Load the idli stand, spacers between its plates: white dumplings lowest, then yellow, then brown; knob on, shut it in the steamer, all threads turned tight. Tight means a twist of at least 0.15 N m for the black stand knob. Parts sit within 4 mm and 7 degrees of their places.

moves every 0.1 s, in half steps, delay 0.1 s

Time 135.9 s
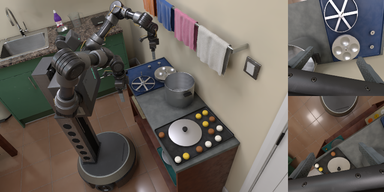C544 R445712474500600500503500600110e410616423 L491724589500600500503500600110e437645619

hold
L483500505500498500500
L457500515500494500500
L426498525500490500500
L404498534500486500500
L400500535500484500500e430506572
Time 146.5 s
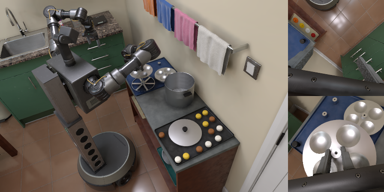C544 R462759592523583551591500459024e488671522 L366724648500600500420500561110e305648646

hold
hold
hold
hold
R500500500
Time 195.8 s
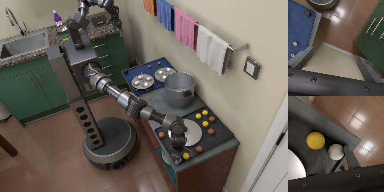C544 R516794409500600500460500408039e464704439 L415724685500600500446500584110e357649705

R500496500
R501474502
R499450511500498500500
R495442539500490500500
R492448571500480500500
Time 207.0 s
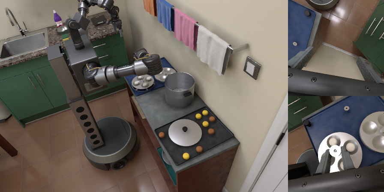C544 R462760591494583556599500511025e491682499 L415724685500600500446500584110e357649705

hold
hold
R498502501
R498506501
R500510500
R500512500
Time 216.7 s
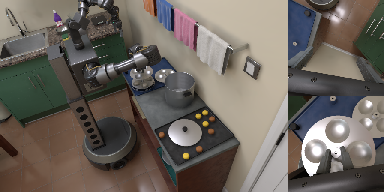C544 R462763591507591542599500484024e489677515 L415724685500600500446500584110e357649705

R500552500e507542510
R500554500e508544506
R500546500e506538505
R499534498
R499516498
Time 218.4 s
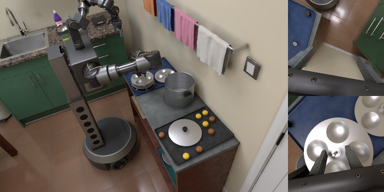C544 R462771591506591542599500484046e491683517 L415724685500600500446500584110e357649705

R527420471498510501500
R553430446496520501500e487436429
R577444422494528502500e485450404
R589456408494534502500e482466395
R594462402494536502500e479478391
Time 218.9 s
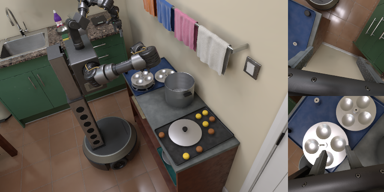C544 R475755578512592538595500468046e488671502 L415724685500600499446500584110e357649705

R592464405494536502500e477486403
R592466405494534502500e473490412
R594474404492536502500e475496420
R596480402495536504500e475502432
R597488401495536504500
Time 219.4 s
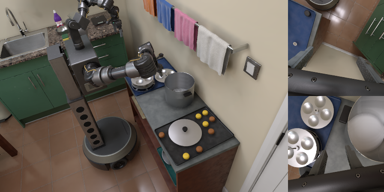C544 R499746553521594528580500440046e482667476 L415724685500600500446500584110e357649705

R597494401495536504500
R597500399493538504500
R596502402495538504500
R596502402495536504500e496506487
R597504401495536504500e499502498
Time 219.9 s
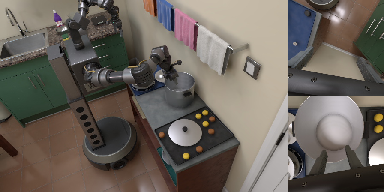C544 R527745524523596515552501415046e477671463 L415724685500600500446500584110e357649705

R597508401495538504500
R596518404497536505500
R592540409497534505500
R582568421497530503500
R566596436496524501500
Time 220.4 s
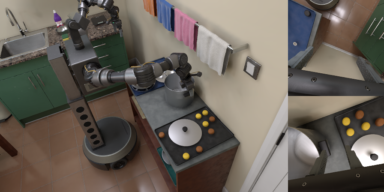C544 R549751501521597507526501403046e480674466 L415724685500600500446500584110e357649705

R552614451496518501500
R539612463498514501500
R529600472498510501500
R518580484499508498500
R510560493499504498500
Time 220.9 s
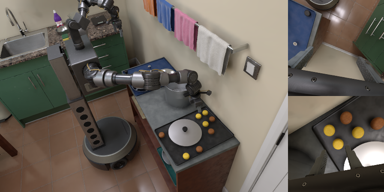C544 R560778490520598503512500401046e487691475 L415724685500600500446500584110e357649705

R504532499
hold
R501500502
hold
R500504500
R501526502
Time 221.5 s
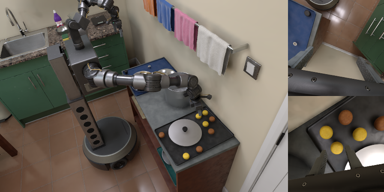C544 R561784489521598502510500401046e488696477 L415724685500600500446500584110e357649705

R501546502
R500552500
R500544500
R500526500
hold
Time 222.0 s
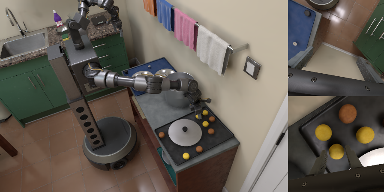C544 R561794489521598502510500401046e489703479 L415724685500600500446500584110e357649705

hold
hold
R500500500500500500488
hold
hold
hold
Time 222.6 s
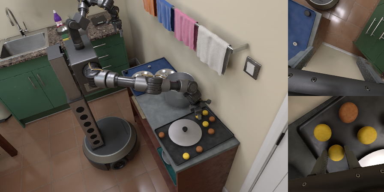C544 R561795489521598502510500401039e489704479 L415724685500600500446500584110e357649705

R500494500
R498468501
R492436502
R480404508
R465386517
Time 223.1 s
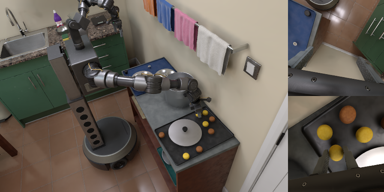C544 R560786490521598502510500401035e487695475 L415724685500600500446500584110e357649705

R456376520
R451380523
R440386531
R428400539e470434469
R410422548e469436474
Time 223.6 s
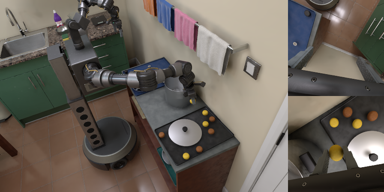C544 R549758495521598502511500401035e481681465 L415724685500600500446500584110e357649705

R397446559e470446478
R389472567e476452489
R388488572e484458503
R389496576
R390500579
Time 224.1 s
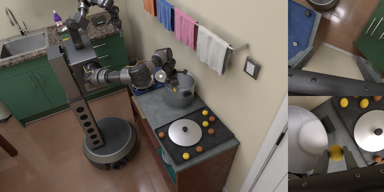C544 R523745511522598502511500401035e474667460 L415724685500600500446500584110e357649705

R394504585
R395510587e520472565
R398520590e524472585
R402530590e527478603
R407540591
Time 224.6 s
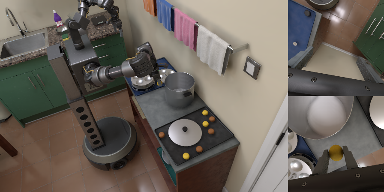C544 R496747532522598502510500401035e478660474 L415724685500600500446500584110e357648705

R410544594
R415546593
R417546597
R419546598e498514659
R425544596e486518653
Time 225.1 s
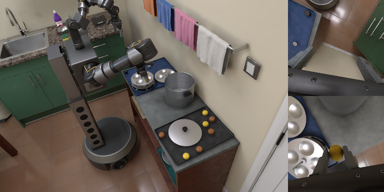C544 R473758557521598502510500401035e484660510 L415724685500600500446500584110e357649705

R434540585e479524630
R446534571e479528603
R468532545e485528567
R484530524
R494520508
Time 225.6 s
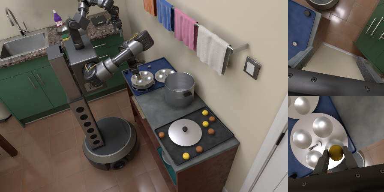C544 R458768577521598502510500401035e479666541 L415724685500600500446500584110e357649705

hold
hold
hold
R502516499
R502534499
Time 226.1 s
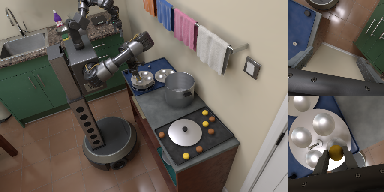C544 R457771578521598502510500401035e479669543 L415724685500600500446500584110e357649705

R502538499
R502530499
R500516500
R498506499
hold
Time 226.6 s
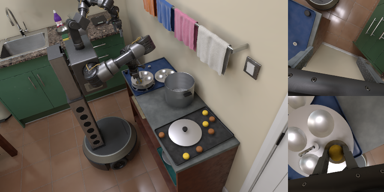C544 R457778578521598502511500401035e481676545 L415724685500600500446500584110e357649705

R500500500
R502500499500500500511
hold
hold
hold
hold
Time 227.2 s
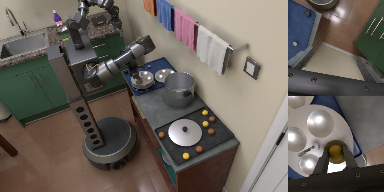C544 R457778578521598502510500401035e481676545 L415724685500600500446500584110e357649705

hold
hold
hold
R500494500
R500470500
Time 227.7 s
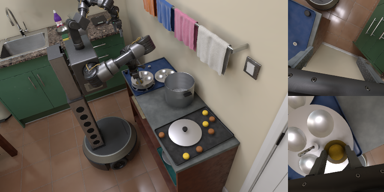C544 R457778578521598502510500401046e481676545 L415724685500600500446500584110e357649705

R505446494500502500500
R518444471500506500500
R536458445500512500500e513458427
R558472415500518500500e522472395
R572484394500524500500e527488370
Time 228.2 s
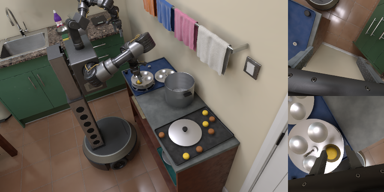C544 R463767570521598501504500400046e482666535 L415724685500600499446500584110e357649705

R575494383498526501500e525502356
R573500382498526501500e514510355
R569502383500526500500e503516353
R569502383500526500500e491518354
R568504379500526500500e479524356
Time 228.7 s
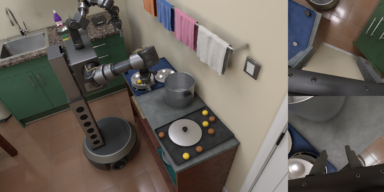C544 R482766540520598496481500402046e486667498 L415724685500600499446500584110e357649705

R565506378499526498500e469526365
R563506376499526498500e461530372
R561506377498526499500e457528386
R556508376498526501500e452530398
R556508374500526500500e448532405
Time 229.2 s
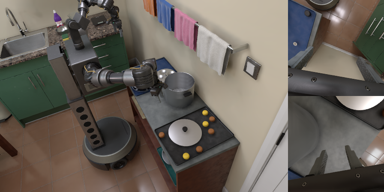C544 R499768507518598491458500409046e478674462 L415724685500600500446500584110e357649705

R555508372499526498500
R551510374499526498500
R551510372498526499500
R548510370498526499500
R546512369498526499500e466522462
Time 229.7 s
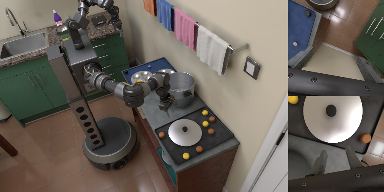C544 R512770473515598488438500422046e465684441 L415724685500600500446500584110e357649705

R544514370499526498500
R544512370499526498500
R539514369498526499500
R538516371498524499500e501526498
R535518374498524499500e513522509
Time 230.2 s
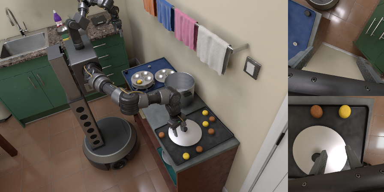C544 R522775438512598484421500438046e458690434 L415724685500600500446500584110e357649705

R530522384498522499500e522522516
R527524404497518497500
R519528440498512499500
R513530469498506499500
R508520491499502498500
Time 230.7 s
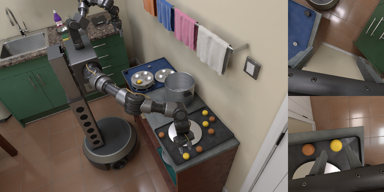C544 R528782414509598482412499452046e464696438 L415724685500600500446500584110e357649705

hold
hold
hold
hold
R502526501
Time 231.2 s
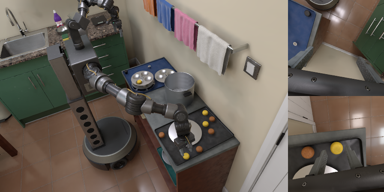C544 R528783413510598482412500452046e465697439 L415724685500600500446500584110e357649705

R502550501
R501556502
R500544500
R500524500
hold
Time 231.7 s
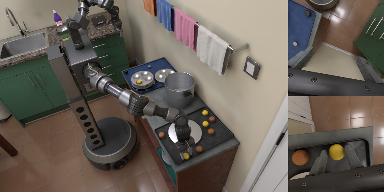C544 R529794413510598482412500452046e467702441 L415724685500600500446500584110e357649705

hold
hold
R500500500500500500487
hold
hold
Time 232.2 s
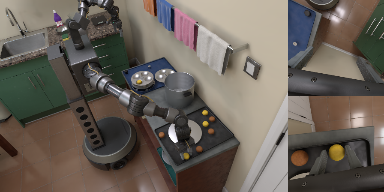C544 R529795413510598482412500452039e467702441 L415724685500600500446500584110e357649705

hold
R498496501
R499474502
R497452511500498500500
R488446541500490500500
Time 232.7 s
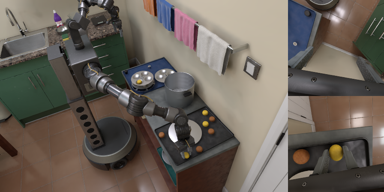C544 R529791414510598482412500452034e466701441 L415724685500600500446500584110e357649705

R475454575500482500500
R466462600500476500500
R461468619500472500500
R459472627501470502500
R460476629501470502500
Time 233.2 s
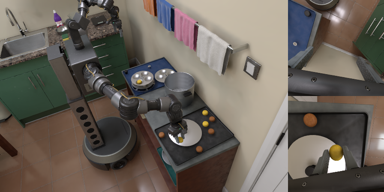C544 R521780437514598484423500436034e457696432 L415724685500600500446500584110e357649705

R458478630501470502500
R458476630501470502500e520484517
R458476630501470502500e528474525
R459478632502470501500e539468538
R458478630502470501500e544462547
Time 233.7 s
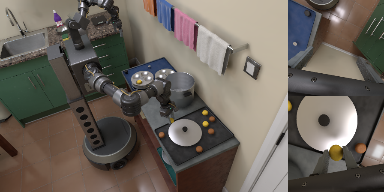C544 R510774471518598488444500417034e460693435 L415724685500600500446500584110e357648705

R457478632501468502500e552454560
R456478630501470502500e557446577
R456478630501470504500e558446587
R458476630501470502500e556454596
R456478630501470502500e553458605
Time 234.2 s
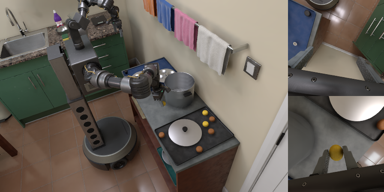C544 R500768504521598493468500405034e473680452 L415724685500600500446500584110e357648705

R457478632501468502500e545444620
R458478630501468502500e535440627
R456476630501470502500e526450628
R457476628501470502500e518464626
R457476628501470502500e509470625
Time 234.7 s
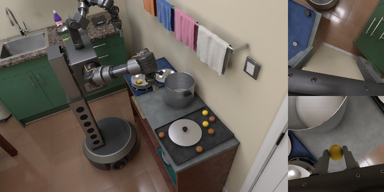C544 R489761538521598499496500400034e484667483 L415724685500600500446500584110e357648705

R457478628501470502500e500474623
R457476628502470501500e492478617
R459476627502470499500e486480613
R459480627500470500500e480484613
R459486627500470500500e475492610
